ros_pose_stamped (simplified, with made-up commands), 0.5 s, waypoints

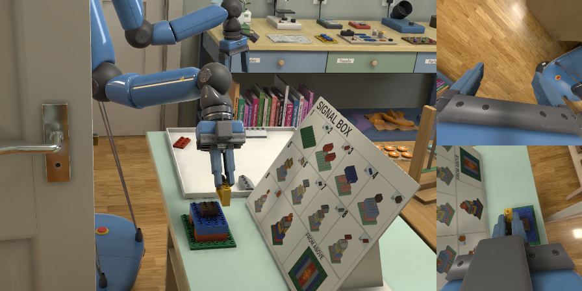R 494 -572 125, 16 -64 -75, -97 -24 0, 14. L 522 342 81, 14 0 -99, -68 -73 -10, 94. Base. Camera 470 -1627 673, 0 91 -41, 100 3 7
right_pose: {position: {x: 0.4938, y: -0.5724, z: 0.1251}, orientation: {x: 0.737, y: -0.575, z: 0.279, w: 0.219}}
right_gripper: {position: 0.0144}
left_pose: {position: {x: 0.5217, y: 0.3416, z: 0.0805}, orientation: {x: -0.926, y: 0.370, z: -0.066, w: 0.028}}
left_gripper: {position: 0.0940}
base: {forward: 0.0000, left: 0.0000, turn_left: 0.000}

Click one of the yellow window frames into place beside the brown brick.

right_pose: {position: {x: 0.4936, y: -0.5723, z: 0.1189}, orientation: {x: 0.738, y: -0.574, z: 0.279, w: 0.219}}
right_gripper: {position: 0.0000}
left_pose: {position: {x: 0.5215, y: 0.3415, z: 0.0808}, orientation: {x: -0.926, y: 0.370, z: -0.066, w: 0.028}}
